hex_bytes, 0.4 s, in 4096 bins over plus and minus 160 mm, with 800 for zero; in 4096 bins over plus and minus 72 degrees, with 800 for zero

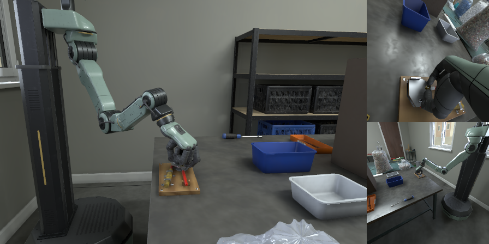R -2 332 753, -9 99 6, 88 10 -46, 6, tips 20 39 128, 24 73 129, 8 54 76, -13 52 68. Base. Camera 361, 0 22 98, 100 -1 0

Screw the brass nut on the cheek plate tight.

80980B7F58018097A2F308008008008017FF80D80080480C8007F9813800800800
